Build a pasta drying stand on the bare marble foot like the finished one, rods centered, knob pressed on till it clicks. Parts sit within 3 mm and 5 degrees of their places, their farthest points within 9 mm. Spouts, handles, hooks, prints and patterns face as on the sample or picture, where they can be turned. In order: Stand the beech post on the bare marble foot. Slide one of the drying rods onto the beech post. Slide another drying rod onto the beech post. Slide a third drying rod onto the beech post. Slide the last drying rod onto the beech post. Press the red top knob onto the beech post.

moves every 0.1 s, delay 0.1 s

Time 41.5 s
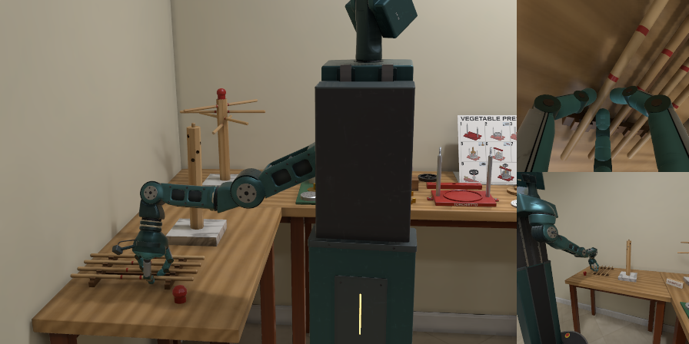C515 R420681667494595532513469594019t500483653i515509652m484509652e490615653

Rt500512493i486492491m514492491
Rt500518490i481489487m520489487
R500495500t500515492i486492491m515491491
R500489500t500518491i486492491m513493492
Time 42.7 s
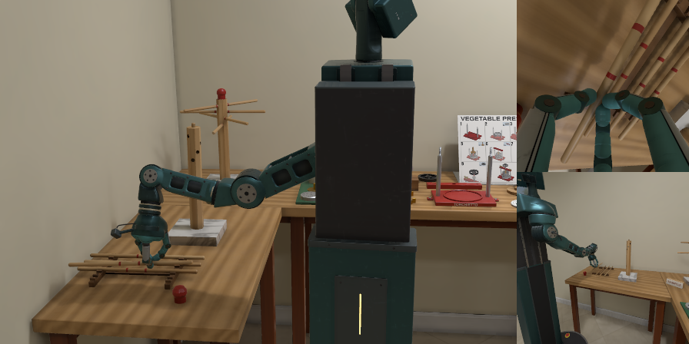C515 R420669668494595532513469594007t500482653i507504649m493504648e490615653

Ri493496495m507496496
Rt500514493m506496496
R500499500t500514494i494496496
R501497500499502501500m505497497
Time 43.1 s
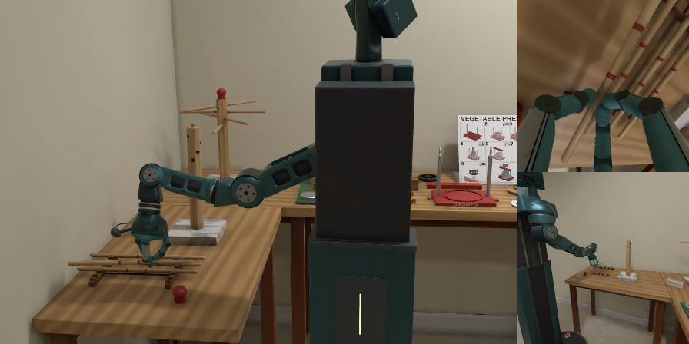C515 R420669668494595532513469594007t500482653i507504649m493504648e490615653

R502495501498505503500
R503493502497508505500i495497497
R504490502495510507500t500513494i496497497m504497497
R504488503494512509500m504497498
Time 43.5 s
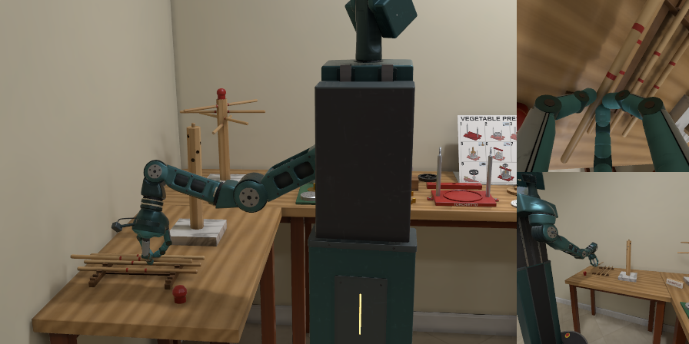C515 R421666668491596528525475594007t500482653i507504649m493504648e493620655

R505487504494514510500t500512494i496498497m503497498
R505486503494514510500
R505486503493514511500
R505486503493514511500t500513494i495497497m505497497
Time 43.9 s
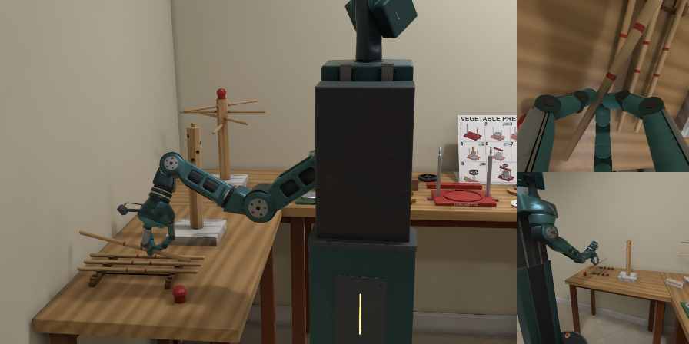C515 R422660669481596521547490588007t500482653i508504649m492504648e500629657

R506486503494513511500m506497497
R505486504494513512500t500514493i494496496
R505486503494513512500
R505486503493512512500
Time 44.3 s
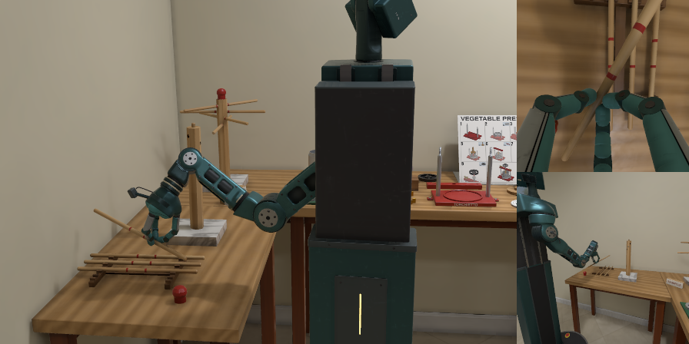C515 R424653671467593516564510576007t500482653i508504649m492504649e507636658

R505486504494512512500
R504487504494512513500
R504487503494512513500
R505486503493512513500
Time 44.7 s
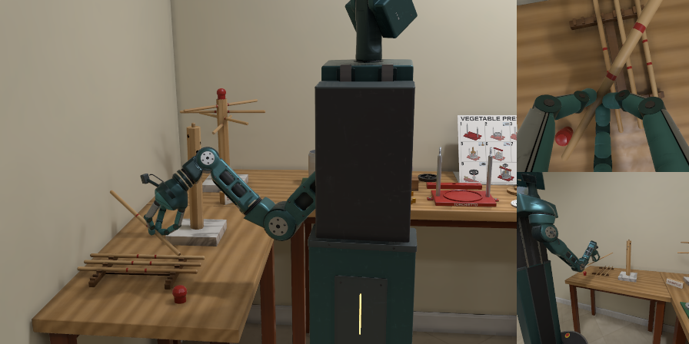C515 R425648672455588514572527563007t500482653i508504649m492504649e514642658

R505486504493512513500
R505487504493512513500
R505487504494511513500
R505486504494511513500
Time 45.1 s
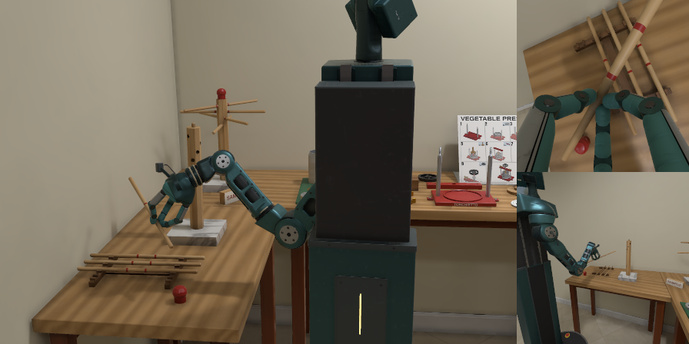C515 R427642674441580513575547546007t500482653i508504649m492504649e521647656

R505486504493511513500
R505486504493511514500
R505487505493511514500
R505487505493510514500
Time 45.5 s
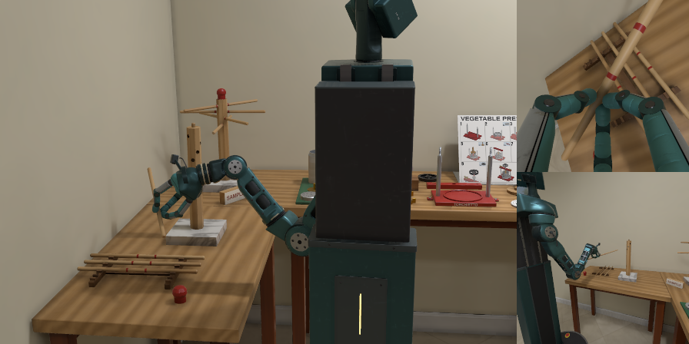C515 R429635676429569516570566528007t500482653i508504649m492504649e528652654

R505486505493510514500
R506486506493510514500
R506487506494509514500
R506487507494509515500
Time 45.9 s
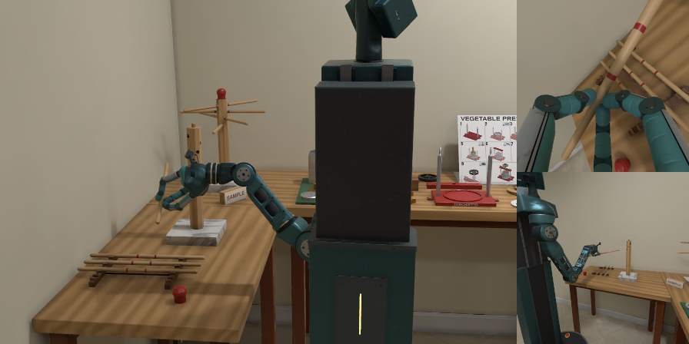C515 R431629678419555520558581511007t500482653i508504649m492504649e534655651

R506487509493509515500
R506488511493508515500
R506488513494508514500
R506491516496506511500
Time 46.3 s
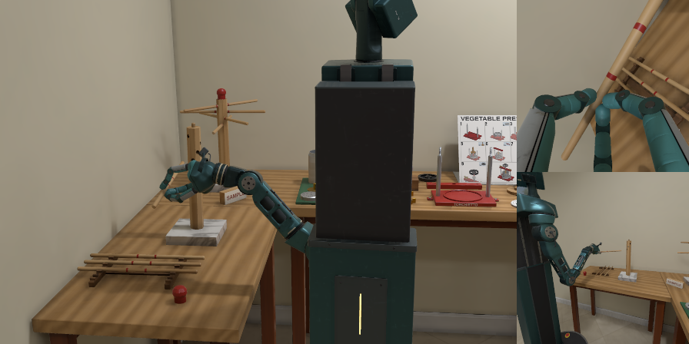C515 R433623683411539525539592495007t500482653i508504649m492504649e540657649

R505494517498504507500
R504498515499502504500
R502499511
R501500506
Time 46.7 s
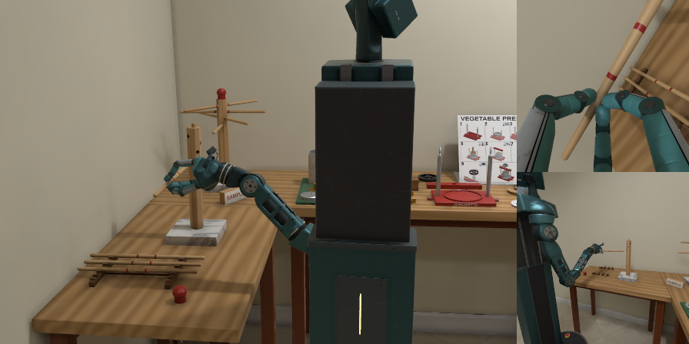C515 R434622689410533527532594492007t500482653i508504649m492504649e541657650

hold
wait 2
R501500501
R503500502
R504501503500499500500
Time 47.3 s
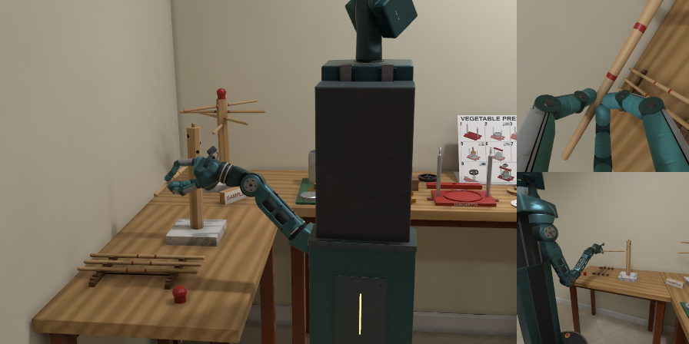C515 R435622690410533527533594492007t500482653i508504649m492504649e541657650

R504501503499498500500
R503500504
R502500505
hold
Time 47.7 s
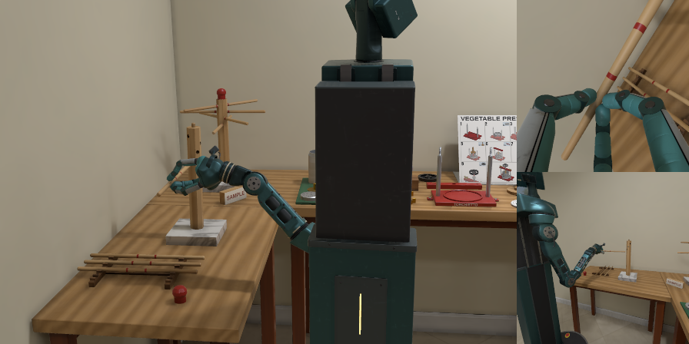C515 R436622692409534525533594492007t500482653i508504649m492504649e542657651

R500500502
hold
hold
hold
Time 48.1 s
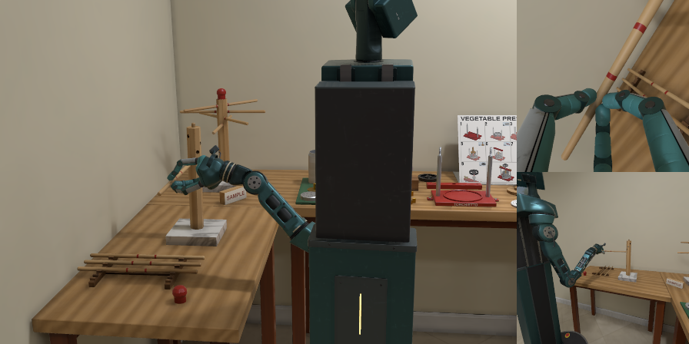C515 R436622693409534525533594492007t500482653i508504649m492504649e542657651

hold
R500500501
hold
R501499502
R501499504500499500500
R501500506
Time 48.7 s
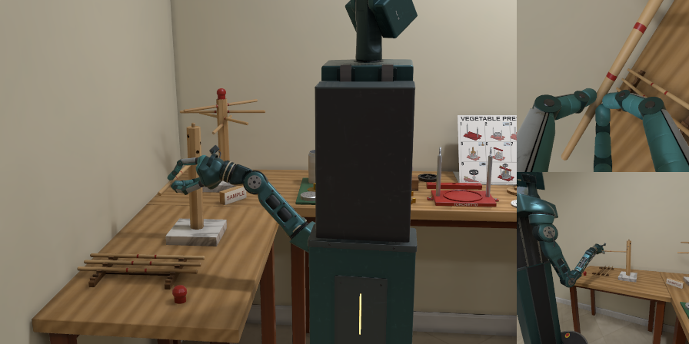C515 R436622694409534525533594492007t500482653i508504649m492504649e541657652

R502500507
R502500506
R501500504
hold
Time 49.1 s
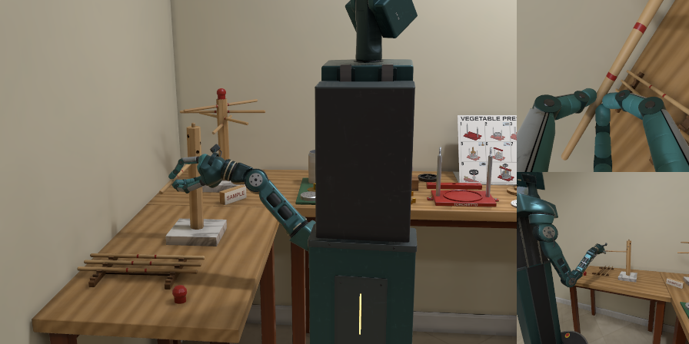C515 R437622696409534524533594492007t500482653i508504649m492504649e541657653

hold
hold
R501500503
R501500507
R502500511
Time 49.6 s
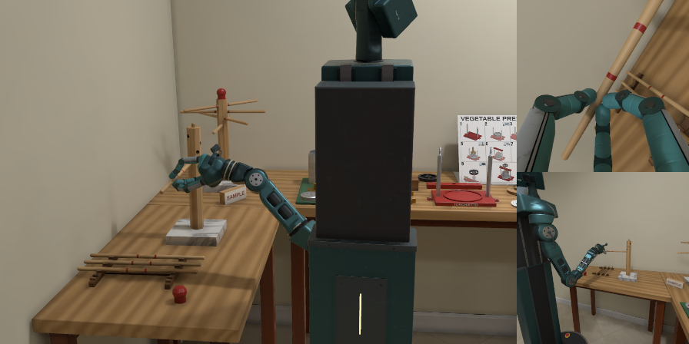C515 R437622697409534525533594492007t500482653i508504649m492504649e541657654

R503500514
R504499517
R504499518
R503500515
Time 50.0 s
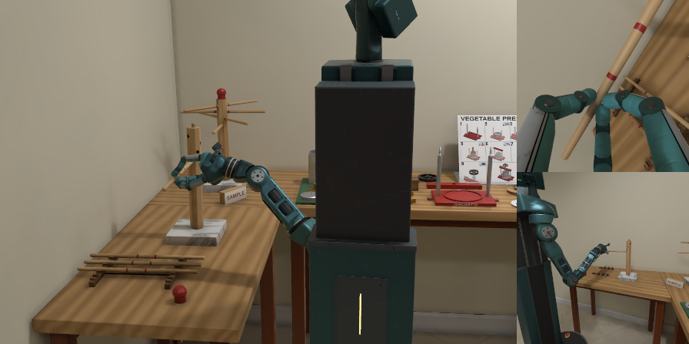C515 R438622704409534524533594492007t500482653i508504649m492504649e540656657

R502500511
R501500506
hold
hold
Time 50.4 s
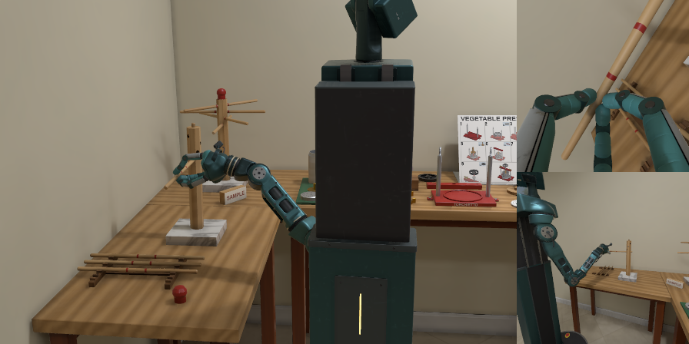C515 R438622707409534524533594492007t500482653i508504649m492504649e540656658

hold
R502500505
R503499511
R504499519
R505500524
